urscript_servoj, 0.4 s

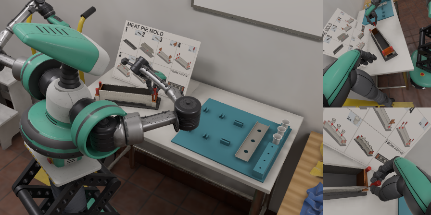R joints 99 25 -87 113 53 -84 77, 476 49 100, 4 0 -100, 97 22 4, 6, tips 15 35 124, 24 53 125, 7 57 125, -10 42 59, -22 40 54. L joints 107 117 -71 105 134 -105 -44, 245 461 229, -19 -15 -97, -62 78 0, 96, tips 15 12 123, 21 -106 124, 4 -106 125, -13 -107 122, -28 -104 102. Torso joints 216. Base. Camera -377 -1020 1105, 50 59 -63, 77 -63 2
servoj([1.7351, 0.4276, -1.5204, 1.9749, 0.9313, -1.4626, 1.3445]) # right
rq_move(240) # right
set_thumb([0.015, 0.035, 0.124]) # right
set_index([0.024, 0.053, 0.125]) # right
set_middle([0.007, 0.057, 0.125]) # right
set_ring([-0.010, 0.042, 0.059]) # right
set_little([-0.022, 0.040, 0.054]) # right
servoj([1.8657, 2.0430, -1.2313, 1.8383, 2.3363, -1.8284, -0.7605]) # left
rq_move(0) # left
set_thumb([0.015, 0.012, 0.123]) # left
set_index([0.021, -0.106, 0.124]) # left
set_middle([0.004, -0.106, 0.125]) # left
set_ring([-0.013, -0.107, 0.122]) # left
set_little([-0.028, -0.104, 0.102]) # left
set_torso([0.216])
set_base([0.000, 0.000, 0.0000])

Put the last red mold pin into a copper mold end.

servoj([1.7294, 0.4242, -1.5314, 1.9767, 0.9150, -1.4641, 1.3492]) # right
rq_move(255) # right
set_thumb([0.015, 0.041, 0.123]) # right
set_index([0.023, 0.052, 0.124]) # right
set_middle([0.006, 0.054, 0.124]) # right
set_little([-0.021, 0.040, 0.054]) # right
set_base([0.000, 0.000, -0.0001])
